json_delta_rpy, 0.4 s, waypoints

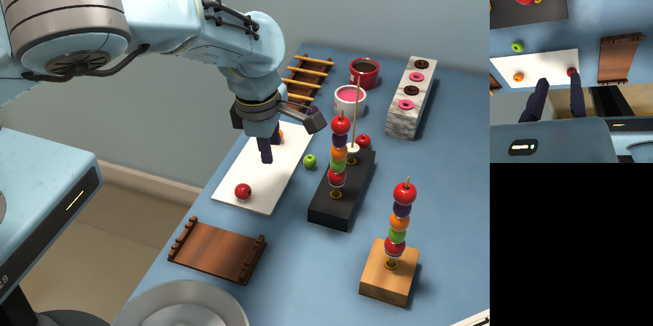R 471 284 136, 12 1 -99, 10 -99 0, 36. Camera 739 -334 740, -33 66 -68, 91 40 -5

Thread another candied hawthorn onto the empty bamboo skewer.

{"arm": {"position": {"x": -49.2, "y": -9.9, "z": -69.4}, "rotation": {"roll": -1.7, "pitch": 15.3, "yaw": -10.7}}}
